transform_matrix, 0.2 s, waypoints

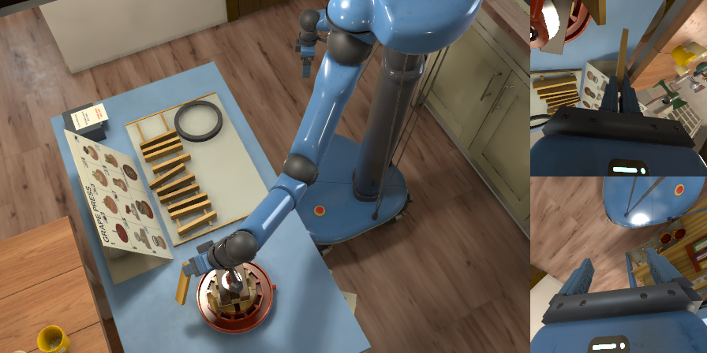R 176 -215 789, 0 0 -100, 0 100 0, 94. L 464 714 1002, 65 0 -76, 61 59 53, 10. Base. Camera 207 1213 2355, 5 -51 -86, -100 -7 -2
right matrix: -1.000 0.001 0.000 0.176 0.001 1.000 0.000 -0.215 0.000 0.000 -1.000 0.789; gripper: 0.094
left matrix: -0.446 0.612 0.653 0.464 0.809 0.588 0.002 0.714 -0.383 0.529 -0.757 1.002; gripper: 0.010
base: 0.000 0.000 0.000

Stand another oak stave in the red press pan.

left matrix: -0.588 0.491 0.643 0.439 0.606 0.794 -0.052 0.761 -0.536 0.358 -0.764 0.999; gripper: 0.000
